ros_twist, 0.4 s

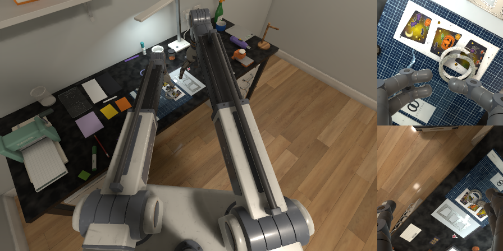R 644 15 293, 0 0 -100, 0 100 0, 126, tips 0 -75 146, 12 74 147, -12 74 147. L 772 208 73, 21 1 -98, -33 -94 -8, 20, tips 0 19 130, 12 -18 131, -12 -18 131. Camera 30 6 842, 52 4 -85, 8 -100 0

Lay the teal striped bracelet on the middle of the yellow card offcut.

right_twist: {linear: {x: 0.000, y: 0.000, z: 0.000}, angular: {x: 0.00, y: 0.00, z: 0.00}}
right_gripper: {position: 0.126}
right_thumb: {thumb_x: 0.000, thumb_y: 0.000, thumb_z: 0.000}
right_index: {index_x: 0.000, index_y: 0.000, index_z: 0.000}
right_middle: {middle_x: 0.000, middle_y: 0.000, middle_z: 0.000}
left_twist: {linear: {x: 0.008, y: 0.001, z: -0.059}, angular: {x: 0.00, y: 0.02, z: -0.02}}
left_gripper: {position: 0.020}
left_thumb: {thumb_x: 0.000, thumb_y: 0.000, thumb_z: 0.000}
left_index: {index_x: 0.000, index_y: 0.000, index_z: 0.000}
left_middle: {middle_x: 0.000, middle_y: 0.000, middle_z: 0.000}
